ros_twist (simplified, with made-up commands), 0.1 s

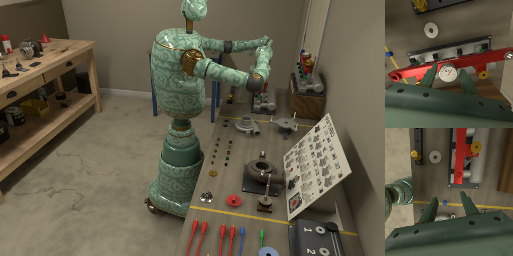R 454 -56 199, 0 26 -97, 100 -4 -1, 53. L 537 134 186, 0 0 -100, 67 74 0, 53. Base. Camera -70 -1654 851, 7 86 -50, 100 -8 0

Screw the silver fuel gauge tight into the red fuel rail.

right_twist: {linear: {x: 0.000, y: 0.000, z: 0.000}, angular: {x: 0.00, y: 0.00, z: 0.00}}
right_gripper: {position: 0.053}
left_twist: {linear: {x: 0.000, y: 0.000, z: 0.000}, angular: {x: 0.00, y: 0.00, z: 0.00}}
left_gripper: {position: 0.053}
cmd_vel: {linear: {x: 0.000, y: 0.000}, angular: {z: 0.00}}
